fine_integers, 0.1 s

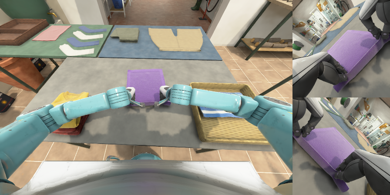R 453 -94 847, 0 0 -100, 99 14 0, 0, tips 16 37 125, 22 51 126, 4 50 125. L 443 80 847, 0 0 -100, -100 3 0, 0, tips 14 -38 125, 22 -51 126, 5 -50 126. Base. Head 0 56. Camera 147 0 1330, 56 0 -83, 0 -100 0
45279,-9429,84725,-20635,-23651,10,0,1571,3677,12527,2169,5111,12590,397,4966,12533,44337,8010,84718,21871,-22536,13,0,1423,-3788,12492,2188,-5108,12592,453,-5025,12627,0,0,0,13,9793

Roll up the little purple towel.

46279,-9457,85038,-20085,-23018,1440,0,2017,7746,10333,1720,2199,11014,509,3707,11754,45437,8125,85031,21282,-21926,-1383,0,2058,-7793,10335,1820,-2404,11092,507,-3458,11722,1,-20,0,30,9767
